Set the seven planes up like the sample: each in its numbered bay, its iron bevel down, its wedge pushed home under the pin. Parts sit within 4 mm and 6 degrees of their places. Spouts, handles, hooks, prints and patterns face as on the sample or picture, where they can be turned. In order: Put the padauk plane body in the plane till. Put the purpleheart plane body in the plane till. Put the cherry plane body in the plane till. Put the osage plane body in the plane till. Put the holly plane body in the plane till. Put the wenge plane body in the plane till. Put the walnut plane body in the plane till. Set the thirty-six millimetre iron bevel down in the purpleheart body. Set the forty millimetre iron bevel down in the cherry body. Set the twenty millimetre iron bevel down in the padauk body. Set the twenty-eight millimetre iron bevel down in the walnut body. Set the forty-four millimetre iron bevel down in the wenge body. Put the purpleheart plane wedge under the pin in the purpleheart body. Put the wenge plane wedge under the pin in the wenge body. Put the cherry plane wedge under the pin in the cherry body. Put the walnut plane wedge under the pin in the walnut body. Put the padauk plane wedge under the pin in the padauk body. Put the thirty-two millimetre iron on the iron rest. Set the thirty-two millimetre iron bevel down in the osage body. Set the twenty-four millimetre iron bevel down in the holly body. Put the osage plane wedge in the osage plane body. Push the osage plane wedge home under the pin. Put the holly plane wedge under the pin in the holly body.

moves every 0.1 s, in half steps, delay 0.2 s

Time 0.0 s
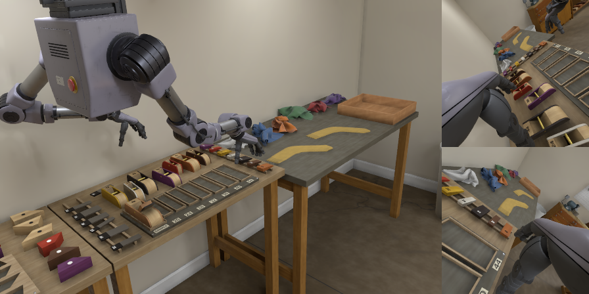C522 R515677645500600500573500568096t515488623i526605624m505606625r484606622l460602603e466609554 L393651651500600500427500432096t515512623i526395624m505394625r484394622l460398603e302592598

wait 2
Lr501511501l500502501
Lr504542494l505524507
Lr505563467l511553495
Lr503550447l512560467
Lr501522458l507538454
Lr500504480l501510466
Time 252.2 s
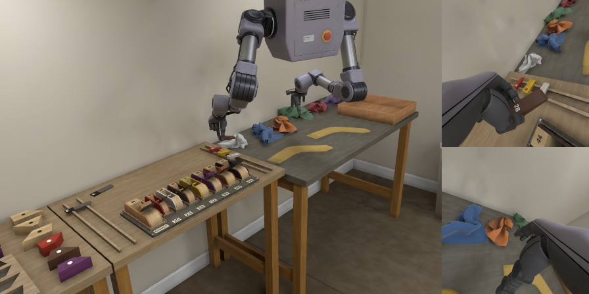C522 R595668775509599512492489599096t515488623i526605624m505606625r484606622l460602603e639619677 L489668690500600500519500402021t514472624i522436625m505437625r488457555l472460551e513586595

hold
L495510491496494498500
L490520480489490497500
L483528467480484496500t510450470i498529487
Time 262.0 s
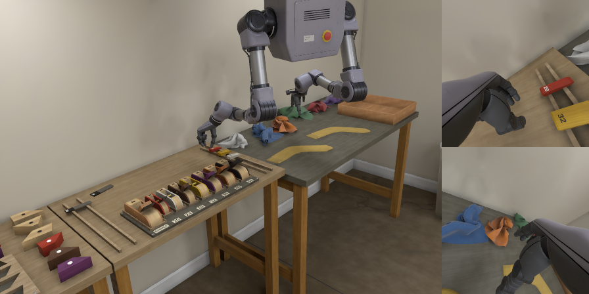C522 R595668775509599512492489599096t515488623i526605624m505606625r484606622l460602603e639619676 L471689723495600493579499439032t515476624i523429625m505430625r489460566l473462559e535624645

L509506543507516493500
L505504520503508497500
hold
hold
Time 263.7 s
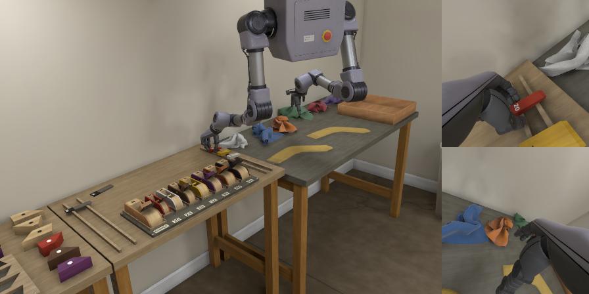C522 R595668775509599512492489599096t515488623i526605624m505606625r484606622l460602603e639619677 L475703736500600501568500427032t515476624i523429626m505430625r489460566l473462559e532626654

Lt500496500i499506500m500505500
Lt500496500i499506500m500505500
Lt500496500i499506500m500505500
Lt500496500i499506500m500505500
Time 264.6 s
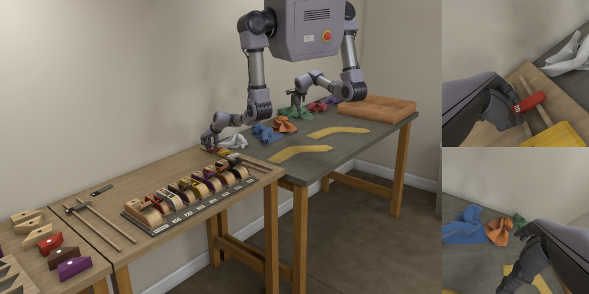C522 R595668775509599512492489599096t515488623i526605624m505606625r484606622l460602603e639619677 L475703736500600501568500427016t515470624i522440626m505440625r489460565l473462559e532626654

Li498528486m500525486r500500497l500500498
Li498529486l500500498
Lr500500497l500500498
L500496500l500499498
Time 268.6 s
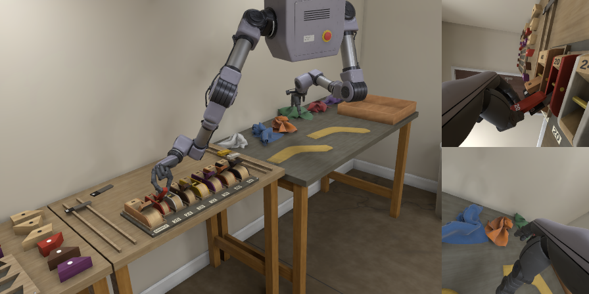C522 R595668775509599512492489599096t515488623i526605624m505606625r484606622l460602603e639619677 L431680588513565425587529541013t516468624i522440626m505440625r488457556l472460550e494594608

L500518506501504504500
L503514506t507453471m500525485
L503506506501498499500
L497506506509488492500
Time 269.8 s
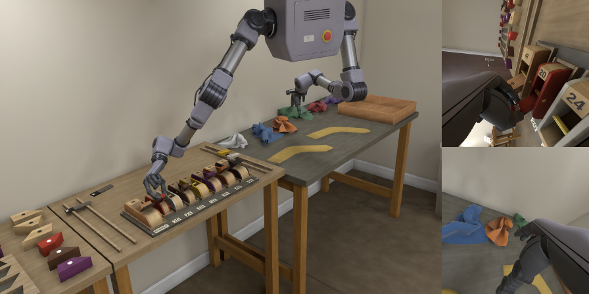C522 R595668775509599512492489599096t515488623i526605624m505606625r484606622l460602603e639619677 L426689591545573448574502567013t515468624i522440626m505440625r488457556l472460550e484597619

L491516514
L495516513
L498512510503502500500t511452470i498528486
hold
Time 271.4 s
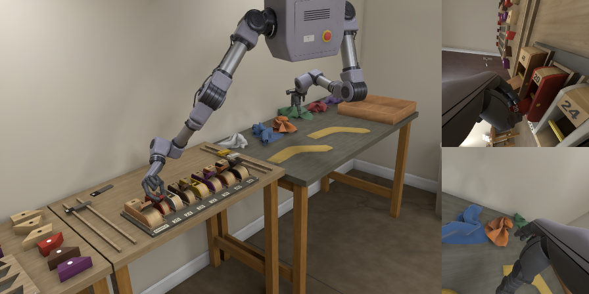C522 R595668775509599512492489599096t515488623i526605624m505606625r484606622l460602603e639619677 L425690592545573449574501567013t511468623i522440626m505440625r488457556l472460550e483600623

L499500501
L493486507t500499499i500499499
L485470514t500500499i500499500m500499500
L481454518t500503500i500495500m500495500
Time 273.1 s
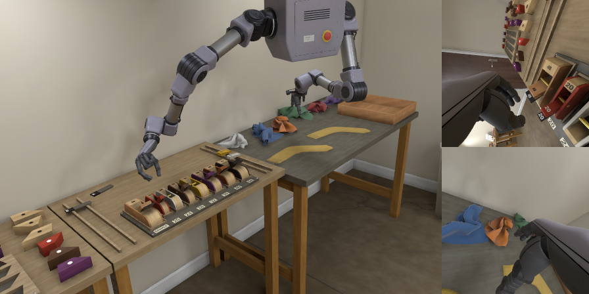C522 R595668775509599512492489599096t515488623i526605624m505606625r484606622l460602603e639619677 L421668595545573448574501567028t515475625i522432626m505432625r489460566l473462559e468570612

B484516491
B480520488
B476524486
B472528483
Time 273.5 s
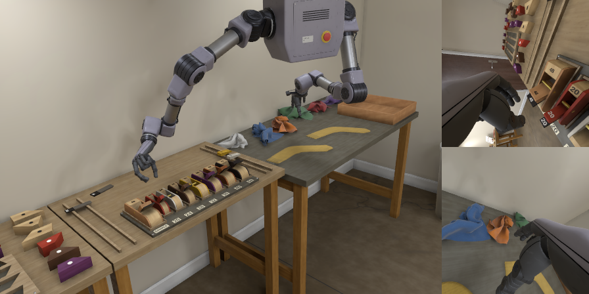C522 R594668768509599511494489599096t515488623i526605624m505606625r484606622l460602603e635619666 L417668592544573447576501565028t515475625i522432626m505432625r489460566l473462559e463570606

B468532481
B465536479
B462539478
B460542476
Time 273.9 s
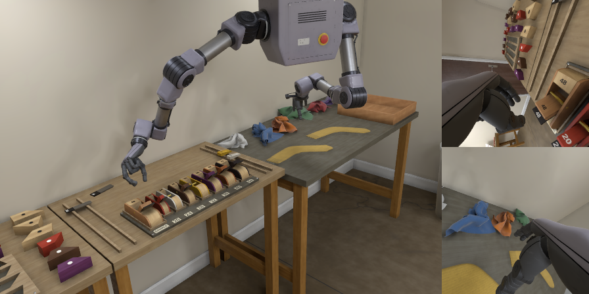C522 R592668750510599511499489599096t515488623i526605624m505606625r484606622l460602603e627619646 L406668584541573445579501561028t515475625i522432626m505432625r489460566l473462559e452570595

B458544474
B456545473
B453547472
B452550471
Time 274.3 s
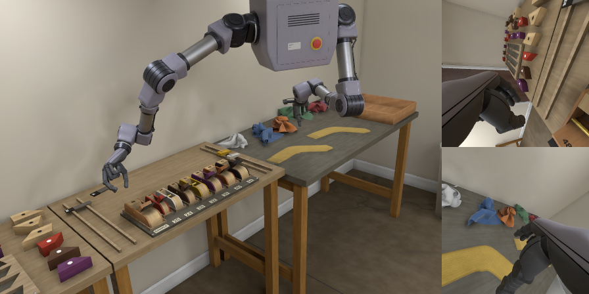C522 R587668725510599510507489599096t515488623i526605624m505606625r484606622l460602603e614619617 L388668574537573442584501555028t515475625i522432626m505432625r489460566l473462559e435570581

B451551470
B451551470
B450552470
B450552470
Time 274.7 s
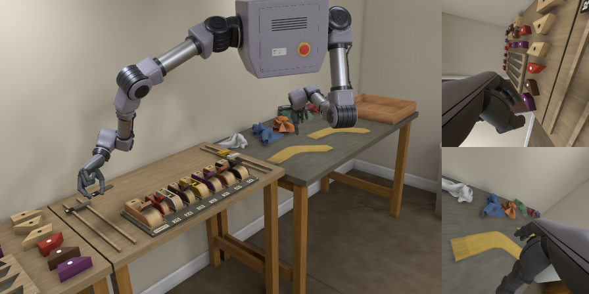C522 R580668700511599509515489598096t515488623i526605624m505606625r484606622l460602603e600619594 L370668565532573439588501548028t515475625i522432626m505432625r489460566l473462559e419570570

B450552470
B452550470
B453549471
B454548472
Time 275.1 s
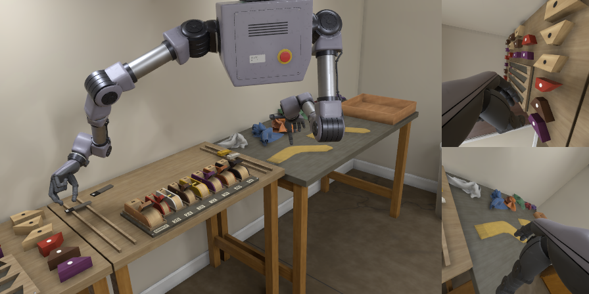C522 R568668668512599508525489596096t515488623i526605624m505606625r484606622l460602603e574619557 L345668555526573436592501539028t515475625i522432626m505432625r489460566l473462559e392570554

B456545474
B458543475
B461540476
B464537478
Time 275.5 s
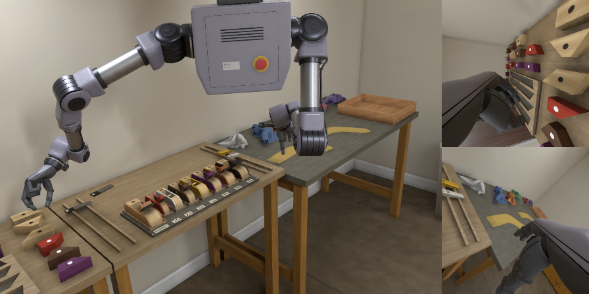C522 R557668646513599507532489594096t515488623i526605624m505606625r484606622l460602603e558619538 L326668550521573435595501532028t515475625i522432626m505432625r489460566l473462559e376570546

B468533481
B471529483
B475525485
B479521487
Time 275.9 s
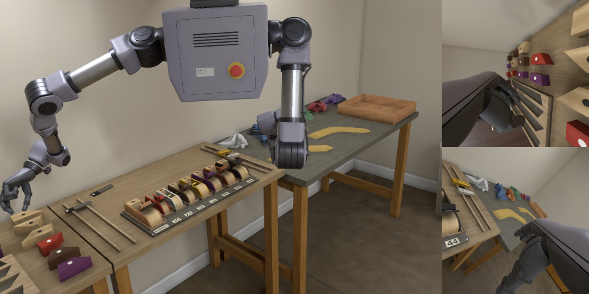C522 R545668624513599506539489591096t515488623i526605624m505606625r484606622l460602603e536619515 L307668546516573433597501525028t515475625i522432626m505432625r489460566l473462559e355570538

B483517490
B487513493
B492508495
B496503498
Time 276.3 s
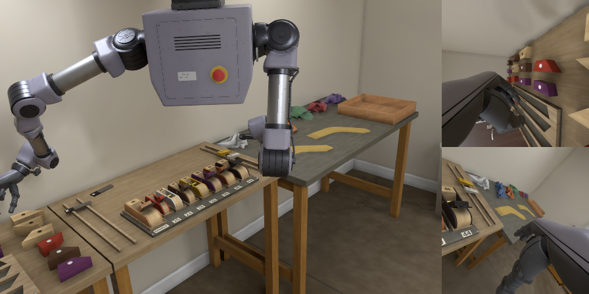C522 R539668615513599506542489590096t515488623i526605624m505606625r484606622l460602603e528619508 L299668545514573433598501521028t515475625i522432626m505432625r489460566l473462559e348570536

hold
hold
hold
hold
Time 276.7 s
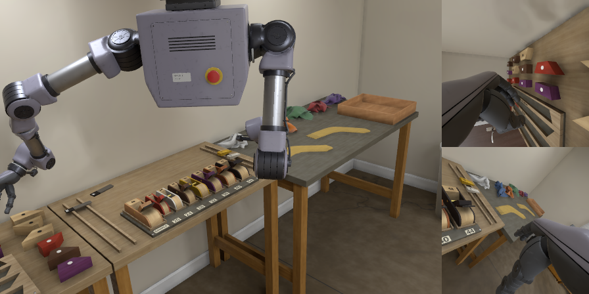C522 R537668612514599506543489590096t515488623i526605624m505606625r484606622l460602603e525619505 L297668544513573433598501521028t515475625i522432626m505432625r489460566l473462559e345570535

hold
Lt500502501i500496501m500502499
Lt500512502i501485503m500514489
Lt500526501i502473501m500521473
Lt500532498i503470498m500519461
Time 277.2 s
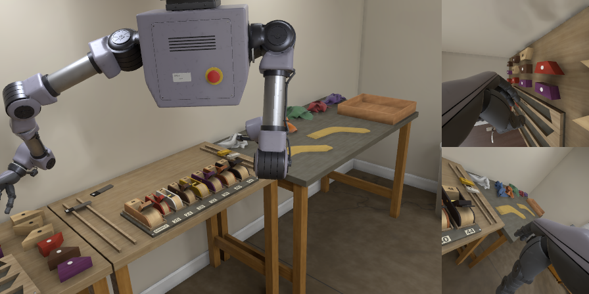C522 R537668613514599506543489590096t515488623i526605624m505606625r484606622l460602603e526619505 L297668544513573433598501521028t515475625i522431626m505432625r489460566l473462559e345570535

Lt500526496i502479496m500510464
Lm500503482
Lm500502493
Lm500500495
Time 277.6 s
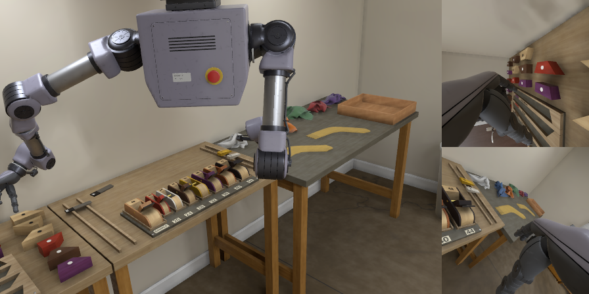C522 R537668613514599506543489590096t515488623i526605624m505606625r484606622l460602603e525619505 L297668544513573433598501521067t515509624i526398626m505456581r489460566l473462559e345570535

hold
hold
L513500526506504500500t500492502i500499500
L526502552510510502500t501489502i500503500
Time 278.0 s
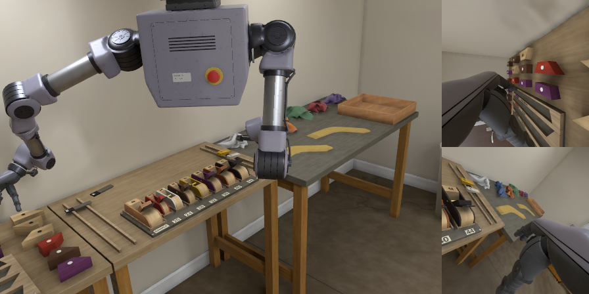C522 R537668613514599506543489590096t515488623i526605624m505606625r484606622l460602603e525619505 L297668544513573433598501521070t515513623i525400626m505456575r489460566l473462559e345570535

L538510574515516502500t500487501i499506499
L546520588518518502500t500488497i499509499
L548524594520518501500t500489492i499509497
L548526594520518501500t500489488i499510493
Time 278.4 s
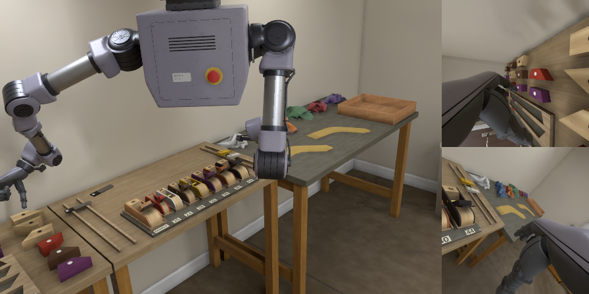C522 R537668613514599506543489590096t515488623i526605624m505606625r484606622l460602603e525619505 L302669554508577437599501514057t515502625i525404626m505456574r489460566l473462559e345570536

L546526591520520501500t500490487i499510489
L547530590521520500500t500491491i499509487
L547530593521520500500t500496496i499508491
L546530591520518498500t500497499i500503496
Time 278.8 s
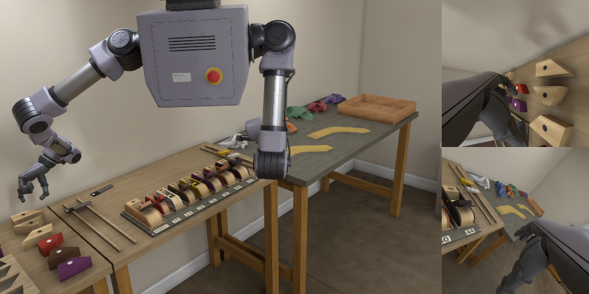C522 R537668613514599506543489590096t515488623i526605624m505606625r484606622l460602603e525619505 L312674575499586449600501500035t515487613i524418619m505456574r489460566l473462559e352584534

L544530590520518498500i500499500
L544530590520520498500i500501500
L544530590520520495500
L547530593520518495500
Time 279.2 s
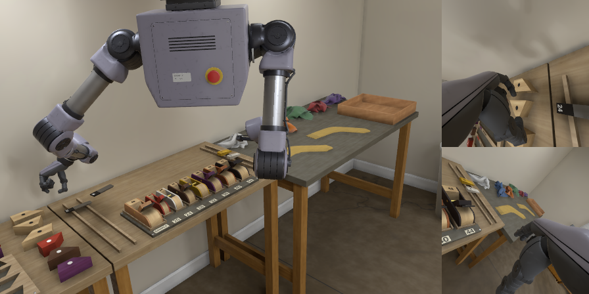C522 R537668613514599506543489590096t515488623i526605624m505606625r484606622l460602603e525619505 L322681596494593463599501486027t515482609i524424610m505456574r489460566l473462559e364600537

L546530591520518495500
L546532591520520495500
L544532593520520492500
L544530590520518492500
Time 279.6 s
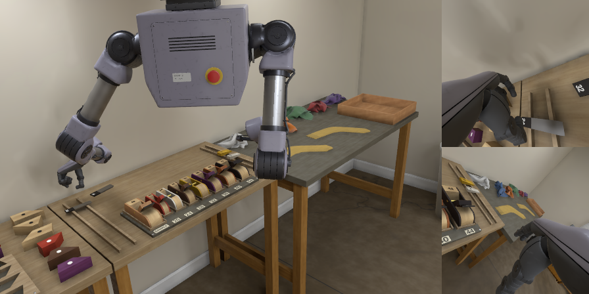C522 R537668613514599506543489590096t515488623i526605624m505606625r484606622l460602603e525619505 L332688617493597477596500472025t515481609i523425610m505456574r489460566l473462559e375611545

L543530591520518492500
L540528582517518492500
L531520566513514493500
L522514548509510495500
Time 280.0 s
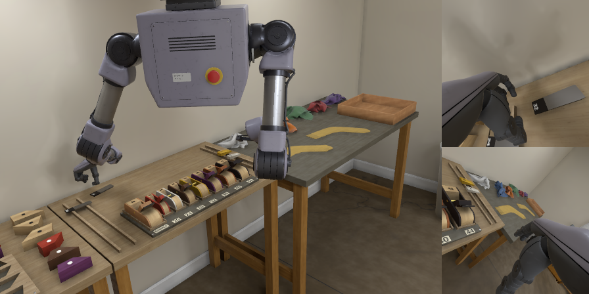C522 R537668613514599506543489590096t515488623i526605624m505606625r484606622l460602603e525619505 L343695640497600494590500456025t515481609i523426610m505456574r489460566l473462559e388618559

L512508525506506497500
hold
hold
hold
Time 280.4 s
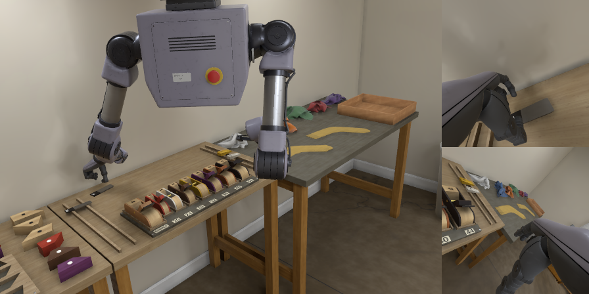C522 R537668613514599506543489590096t515488623i526605624m505606625r484606622l460602603e525619505 L347698649500600499587500450025t515481609i523426610m505456574r489460566l473462559e391619564

L499520499501498499500
L497540497
L500544497
L501538499
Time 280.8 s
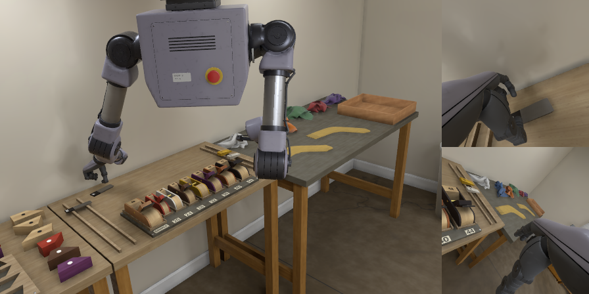C522 R537668613514599506543489590096t515488623i526605624m505606625r484606622l460602603e525619505 L347701649500600500587500451025t515481609i523426610m505456574r489460566l473462559e392620566

L500532500
L500526500
L500514500
L500506500
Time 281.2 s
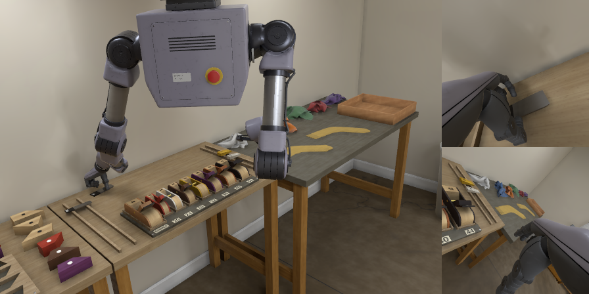C522 R537668613514599506543489590096t515488623i526605624m505606625r484606622l460602603e525619505 L347709649500600500587500451025t515481609i523426610m505456574r489460566l473462559e395620571

hold
Lt500498500i500502500
Lt500495500i499505500
hold
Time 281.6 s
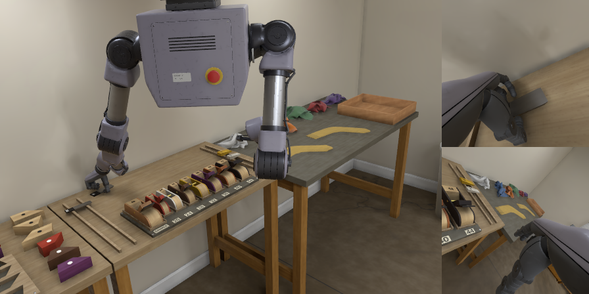C522 R537668613514599506543489590096t515488623i526605624m505606625r484606622l460602603e525619505 L347711649500600500587500451025t515481609i523426610m505456574r489460566l473462559e396620572

Li499505500
Lt500498500i499505500
Li499505500
Lt500498500i499505500
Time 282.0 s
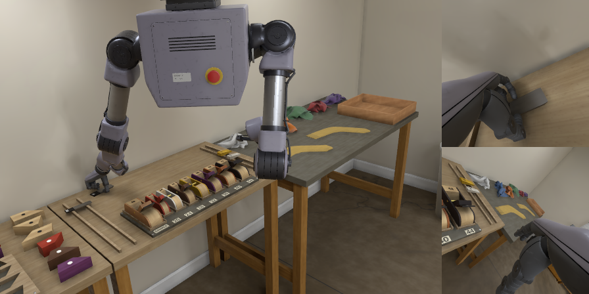C522 R537668613514599506543489590096t515488623i526605624m505606625r484606622l460602603e525619505 L347711649500600500587500451017t515476609i523432610m505456574r489460566l473462559e396620572

Lt501498499i500504498m500500499r500500499
Lt501496498i500505497m500500498r500500498l500500499
Lt501495498i500505498l500500498
Lm500500498
Lr500500499
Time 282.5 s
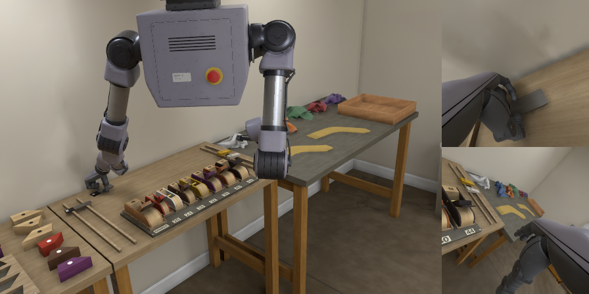C522 R537668613514599506543489590096t515488623i526605624m505606625r484606622l460602603e525619505 L347710649500600500587500451015t516476608i523435610m505456573r489460564l473462558e396620572

Lt500494498i499506497r500500499
hold
Lt500493498i499508497m500500499r500500499l500499499
hold
L500494500t501492497i499509496m500500499r500500499
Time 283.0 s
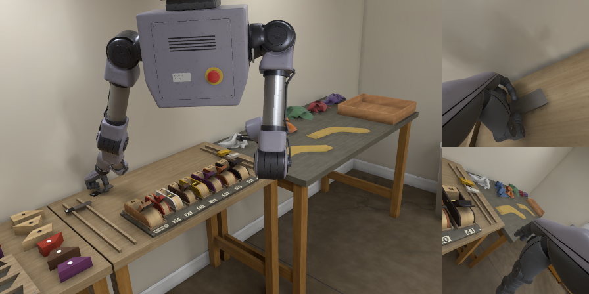C522 R537668613514599506543489590096t515488623i526605624m505606625r484606622l460602603e525619505 L347710649500600500587500451015t515475608i523434610m505456571r489460563l473462557e396620572

L501488499
L500484500t502490496i499511495m500500499l500500499
L499482501
Lt502488496i499512494m500500499r500500499
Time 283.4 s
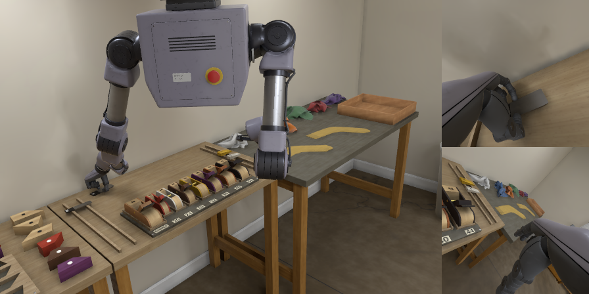C522 R537668613514599506543489590096t515488623i526605624m505606625r484606622l460602603e525619505 L347709648500600500587500451015t515475609i523435610m505456570r489460562l473462556e395620570

L500494500
Lt502487495i499513493m500500499
hold
L500498500t502485494i499514493r500499499l500500499
